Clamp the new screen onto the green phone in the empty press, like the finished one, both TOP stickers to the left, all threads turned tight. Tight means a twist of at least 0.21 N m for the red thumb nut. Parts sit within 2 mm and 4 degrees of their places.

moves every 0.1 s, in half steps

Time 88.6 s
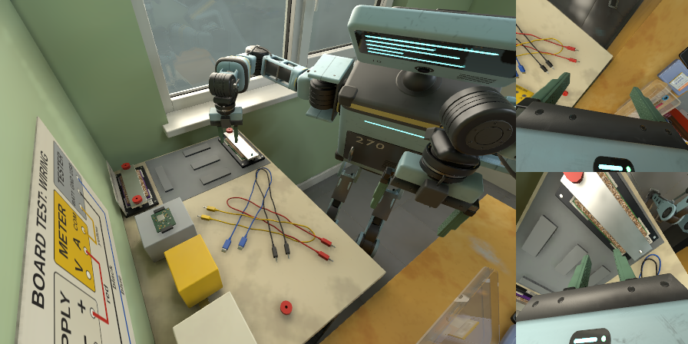C544 R478634428500600500600500505042e502585501 L580599316500600500586500449110e655556304

B485503550
B489502537
B494501521
hold
hold
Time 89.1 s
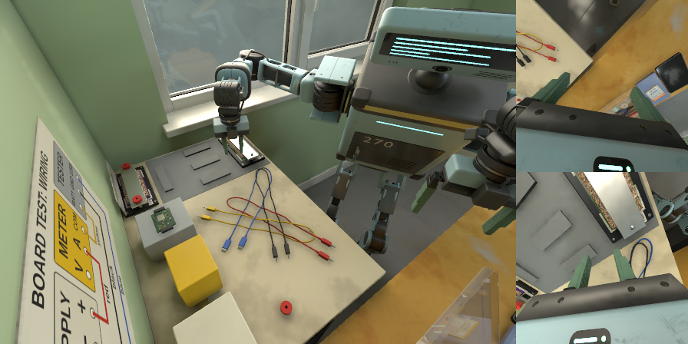C544 R482634414500600500599500516042e497585490 L597599316500600500591500459110e673556312

hold
hold
hold
R501500496500498500500
R504500487500492500500
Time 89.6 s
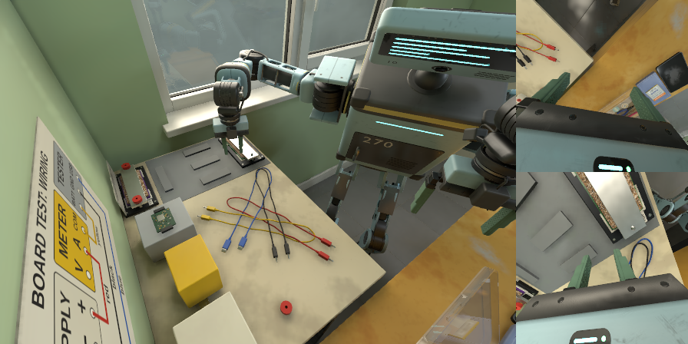C544 R482634414500600500599500517042e497585490 L597600315500600500591500459110e673556312

R512502462500474500500
R520502435500456500500
R526502410500442500500
R530504396500434500500
R531504392500430500500
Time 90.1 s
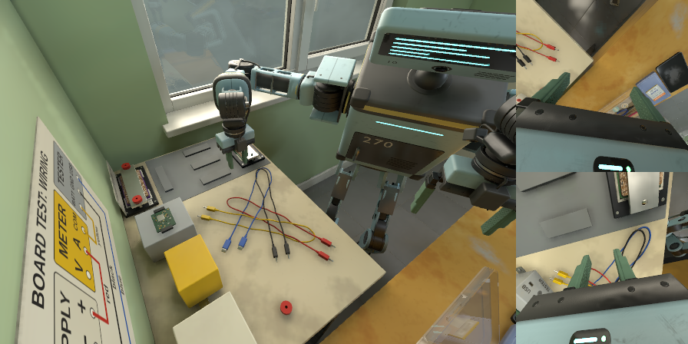C544 R487635395500600500583500556042e487590472 L597600315500600500591500459110e673556312

R531502392500430500500
R531502392498430499500
R531504392498430499500e485518386
R531504392498428499500
R533502393498428499500
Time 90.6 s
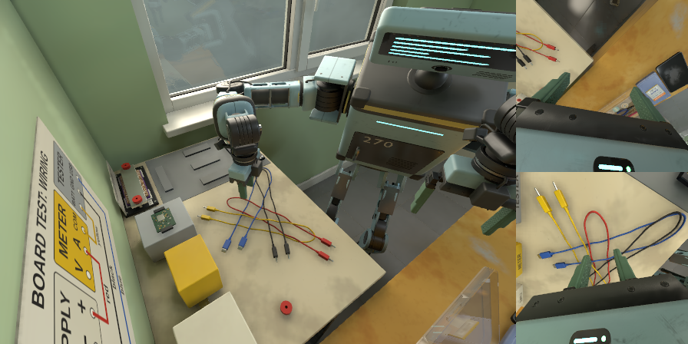C544 R496635365501600500529500596042e481597440 L597599315500600500591500459110e673556312

R533504393500430500500
R531502392499430502500
R531502392497430501500
R531502392498430499500
R531504394498428499500e539488401
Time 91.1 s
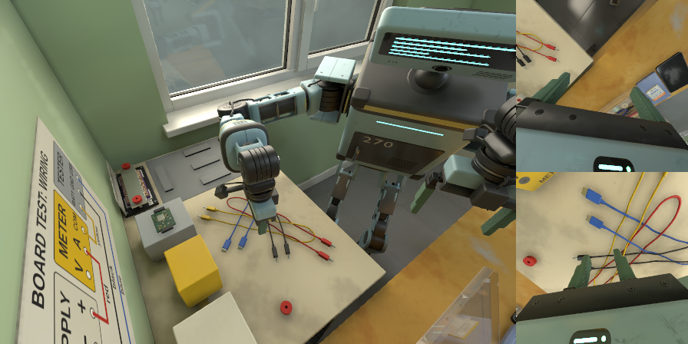C544 R505636336501600501464499593042e487599409 L597600315500600500591500459110e673556312

R529502392498428499500e548488404
R529502392498430499500e557488404
R531502392498430499500
R527502398497434501500
R526500403496438501500
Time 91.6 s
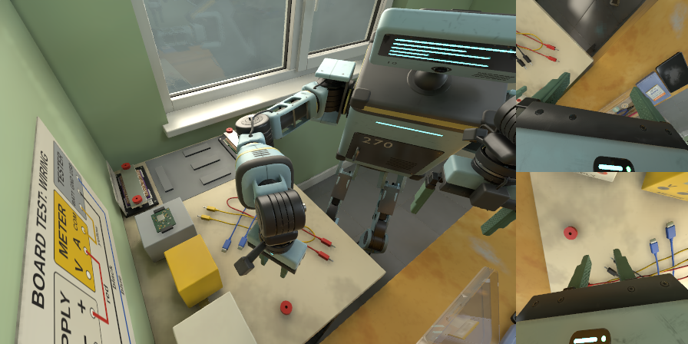C544 R513637310501600502417500556042e504595382 L597600315500600500591500459110e673556312

R522502415497444501500
R519502426498452499500
R513506443498464499500
R506514468497480501500
R500514487497492501500
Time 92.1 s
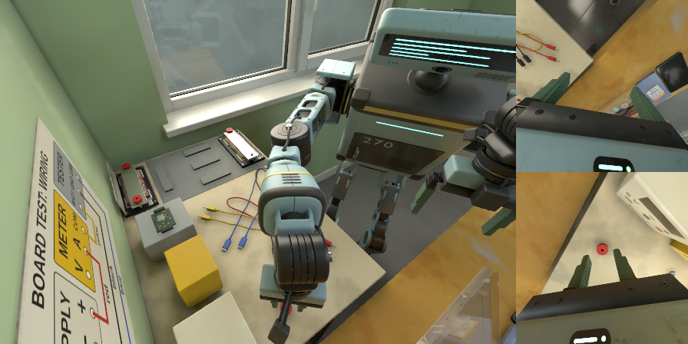C544 R519638290500600501401500514042e525591366 L597600315500600500591500459110e673556312

R497510497
hold
R498500499
hold
hold
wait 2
